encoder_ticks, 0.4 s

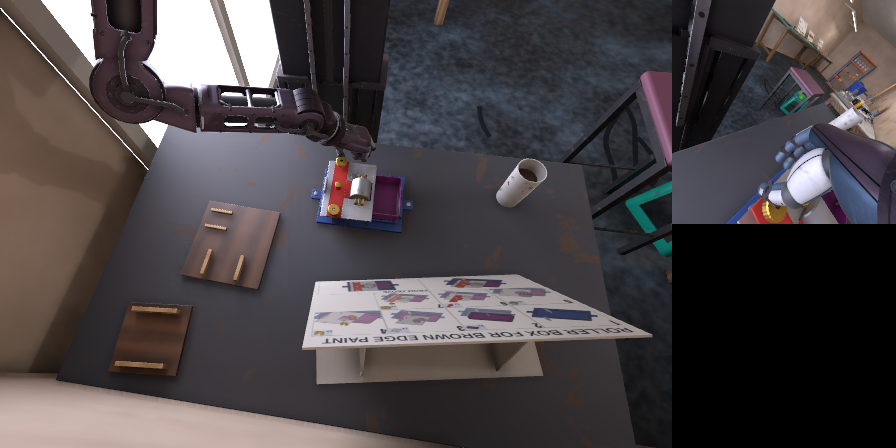R joints 37 18 -119 104 26 -35 0, 112 74 60, 0 0 -100, -37 93 0, 30, tips 20 17 105, 19 60 106, 5 59 105, -8 34 55, -17 33 50. Torso joints 903. Base. Camera 575 107 694, -41 -7 -91, -14 99 -1
2470,2256,691,3230,2339,1654,2047,30,20,17,105,19,60,106,5,59,105,-8,34,55,-17,33,50,903,0,0,2048

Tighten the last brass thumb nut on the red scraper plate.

2518,2248,669,3220,2369,1687,2054,22,8,24,103,19,59,106,5,59,105,-8,34,55,-17,33,50,902,0,0,2048
